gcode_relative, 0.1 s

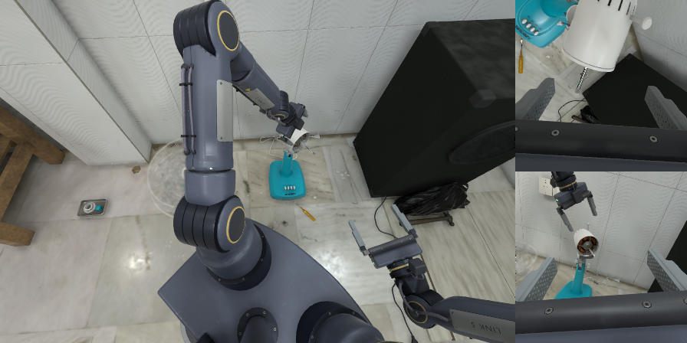R 377 -71 553, 55 83 -7, 81 -51 30, 110. L 546 298 479, 50 -12 -86, 86 14 49, 110. Camera 22 43 1170, 36 32 -88, 66 -75 0

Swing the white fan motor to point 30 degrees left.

T2 G91 G1 X4.8 Y0.8 Z-3.9 A5.4 B2.3 C-1.0 S110.0
